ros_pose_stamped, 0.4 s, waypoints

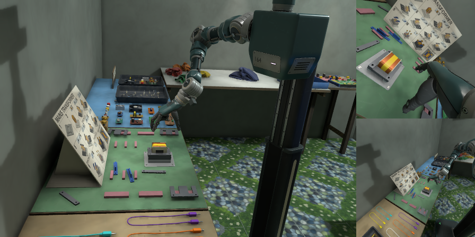R 301 -334 106, -2 -9 -100, 95 -31 1, 96, tips 15 -12 123, 24 106 124, 6 107 126, -10 41 66, -21 39 60. Base. Camera 897 803 644, -47 -81 -35, -88 48 7
pose: {position: {x: 0.3006, y: -0.3339, z: 0.1062}, orientation: {x: 0.807, y: 0.589, z: -0.038, w: 0.031}}
gripper: {position: 0.0960}
thumb: {thumb_x: 0.0150, thumb_y: -0.0123, thumb_z: 0.1230}
index: {index_x: 0.0236, index_y: 0.1060, index_z: 0.1242}
middle: {middle_x: 0.0058, middle_y: 0.1069, middle_z: 0.1256}
ring: {ring_x: -0.0099, ring_y: 0.0406, ring_z: 0.0662}
little: {little_x: -0.0214, little_y: 0.0390, little_z: 0.0598}
base: {forward: 0.0000, left: 0.0000, turn_left: 0.000}

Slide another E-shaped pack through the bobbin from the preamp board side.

pose: {position: {x: 0.2297, y: -0.4458, z: 0.0771}, orientation: {x: 0.822, y: 0.570, z: -0.007, w: 0.007}}
thumb: {thumb_x: 0.0150, thumb_y: -0.0123, thumb_z: 0.1232}
index: {index_x: 0.0235, index_y: 0.1052, index_z: 0.1244}
middle: {middle_x: 0.0058, middle_y: 0.1069, middle_z: 0.1257}
little: {little_x: -0.0211, little_y: 0.0391, little_z: 0.0595}
base: {forward: 0.0001, left: 0.0001, turn_left: 0.001}
